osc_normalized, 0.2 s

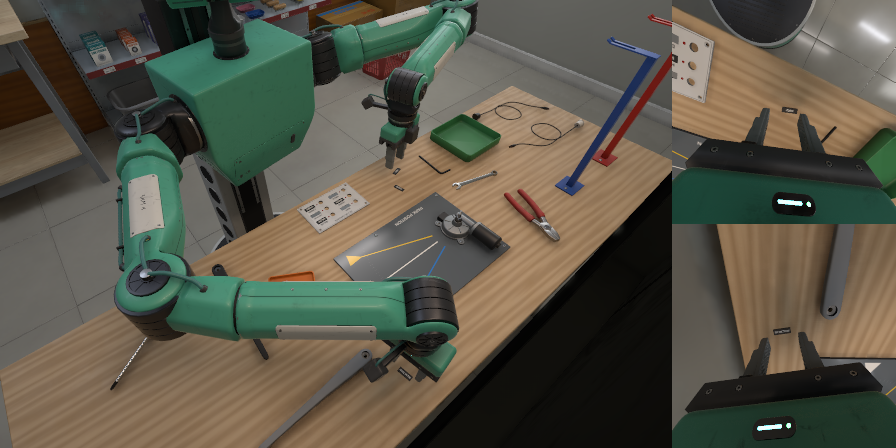R 726 -185 35, 0 1 -100, -100 -4 0, 42. L 376 226 50, -1 -1 -100, -9 100 -1, 42. Base. Camera 798 -430 694, -45 46 -77, 72 69 -2

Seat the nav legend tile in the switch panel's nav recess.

[0.000, 0.000, 0.000, 0.000, 0.000, 0.000, 0.24, 0.019, 0.046, -0.072, 0.003, -0.015, 0.027, 0.24, 0.000, 0.000, 0.000]
